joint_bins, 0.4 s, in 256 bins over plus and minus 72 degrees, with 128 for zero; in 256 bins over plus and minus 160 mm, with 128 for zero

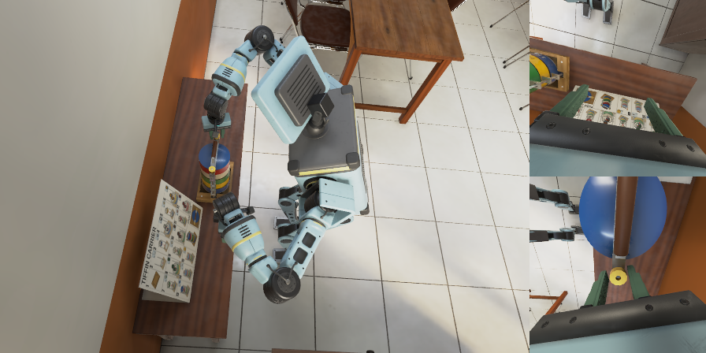R joints 150 21 -121 102 121 -70 139, 468 -91 279, 0 -1 -100, 96 29 0, 34. L joints 129 69 -94 125 101 -95 57, 391 310 269, 0 -1 -100, 0 100 -1, 100. Torso joints 432. Base. Camera 354 791 1586, -7 -47 -88, -99 -4 10

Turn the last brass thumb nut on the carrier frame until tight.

118 133 141 127 118 117 49 80 128 128 128 128 128 128 128 231 128 128 128 128
